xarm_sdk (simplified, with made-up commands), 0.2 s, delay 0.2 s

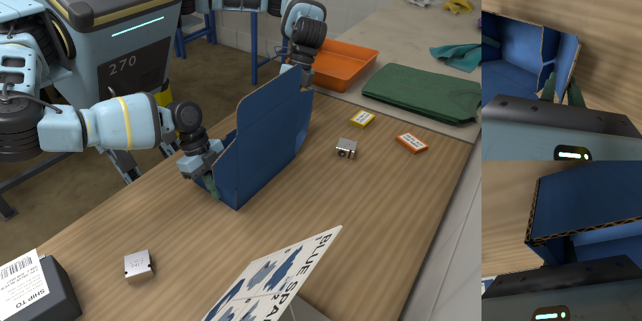R 552 -136 24, 44 -2 -90, 3 100 0, 9. L 545 172 104, -1 -40 -91, 3 91 -40, 22. Base. Camera 937 -479 595, -49 55 -68, 77 64 -4
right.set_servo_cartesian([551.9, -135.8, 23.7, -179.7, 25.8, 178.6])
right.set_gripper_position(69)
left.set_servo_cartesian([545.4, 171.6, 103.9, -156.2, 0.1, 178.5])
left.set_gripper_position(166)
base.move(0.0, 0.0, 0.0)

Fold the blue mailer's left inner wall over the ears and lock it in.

right.set_servo_cartesian([553.0, -136.0, 13.6, -179.5, 27.0, 178.9])
right.set_gripper_position(0)
left.set_servo_cartesian([545.0, 117.7, 126.1, -150.6, 0.0, 178.5])
left.set_gripper_position(399)
base.move(0.0, -0.1, 0.0)
